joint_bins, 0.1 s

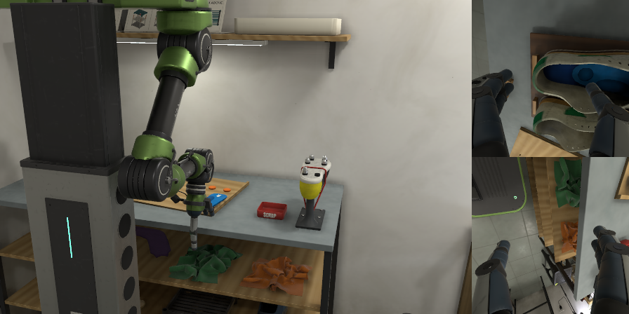R joints 0 -49 136 0 -105 0, 181 -220 861, 37 0 -93, 93 0 37, 126, tips 0 -75 146, 12 74 147, -12 74 147. L joints 40 27 76 14 -77 150, 526 573 914, -19 -3 -98, 97 17 -19, 116, tips 0 67 146, 12 -66 146, -12 -66 147. Torso joints 685. Base. Camera -1055 -687 1498, 92 26 -29, 28 -96 1

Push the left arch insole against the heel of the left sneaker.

128 128 128 128 128 128 255 128 128 128 128 128 128 128 128 128 128 128 123 128 133 126 233 128 128 128 128 128 128 128 128 128 128 128 128 128
